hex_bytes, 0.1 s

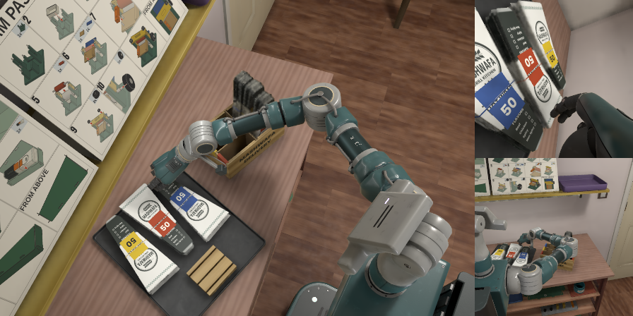R -261 1230 572, -38 87 33, -64 1 -76, 73, tips 15 3 124, 24 91 126, 6 91 125, -10 40 66, -21 39 60. Base. Camera 1317, -3 89 45, 100 4 0

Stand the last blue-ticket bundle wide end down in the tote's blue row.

81881D82E8008008003D1800800800800800800800800800800800800800800800800800800
